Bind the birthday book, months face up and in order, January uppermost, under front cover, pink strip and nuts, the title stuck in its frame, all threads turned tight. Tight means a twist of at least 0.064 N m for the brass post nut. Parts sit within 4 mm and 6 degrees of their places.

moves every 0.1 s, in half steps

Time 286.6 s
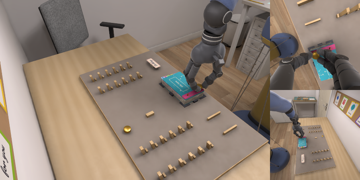C541 R559622397500600500401500485012t500481677i515514677m485517678e550474488

R502500498
R504494498
R504492500
R504490500
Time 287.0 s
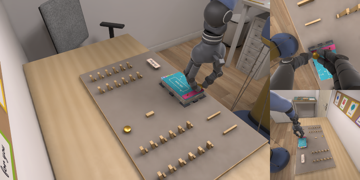C541 R559622396500600500401500485012t500481677i515514677m485518678e550474488

R502490500
hold
hold
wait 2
R504500498
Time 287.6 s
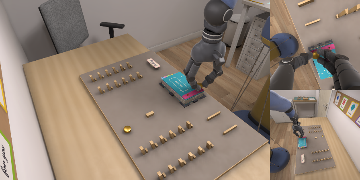C541 R559621397500600500401500485012t500481677i515514677m485518678e550473488

R506504498
R504506498
R502504498
R502502498
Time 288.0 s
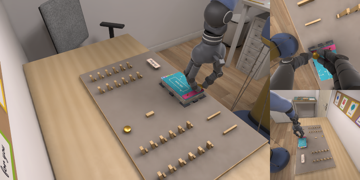C541 R559622396500600500401500485012t500481677i515514677m485518678e550474487

R504502500
R504502500
hold
hold
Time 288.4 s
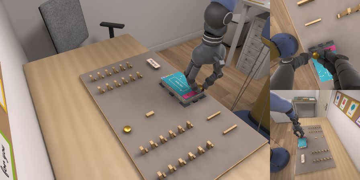C541 R559623396500600500401500485012t500481677i515515677m485517678e550475487

hold
R502500500500540502500
R502502500500580500500
R500502500500600500500
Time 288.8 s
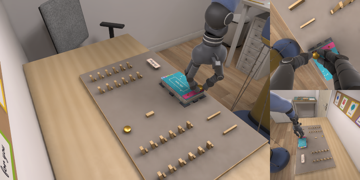C541 R559623396500600500401500512012t500481677i515515677m485517678e548477488

R500502500500602500500e479530508
R502502500500602500500
R502500500498602500500
R500502500498602500500e481532511
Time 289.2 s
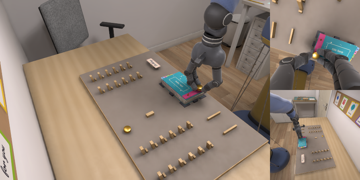C541 R559623396500600500434500575012t500481677i515514677m485517678e544483490

R502502500500602500500
R502500500500600500500
R502502500500600500500e483530509
R502502502500602500500
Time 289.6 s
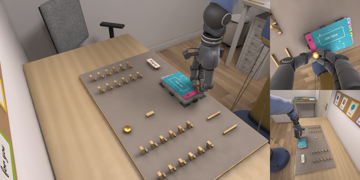C541 R558623396500600500500500600012t500481677i515514677m485517678e541488492

R502500502500602500500
R502502502500602500500e485528507
R502502502500602500500
R502500502500602500500
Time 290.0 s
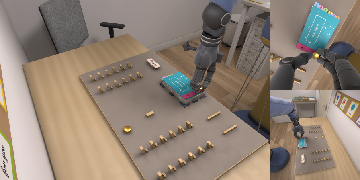C541 R558623396500600500567500575012t500481677i515514677m485517678e539493494

R502502502500600500500e485530509
R502502502500600500500
R504500502500602500500e490524505
R504502502500602500500
